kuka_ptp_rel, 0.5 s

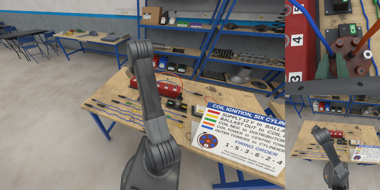R joints -40 51 74 -26 81 140, 547 208 95, 0 -57 -82, -100 0 0, 13. Torso joints 453. Base. Head 22 44. Camera -93 32 659, 67 26 -70, 37 -93 0

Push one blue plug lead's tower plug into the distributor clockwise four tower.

PTP_REL {A1 -0.17, A2 0.58, A3 0.12, A4 -0.35, A5 -0.38, A6 0.47}
GRIP(0.5)
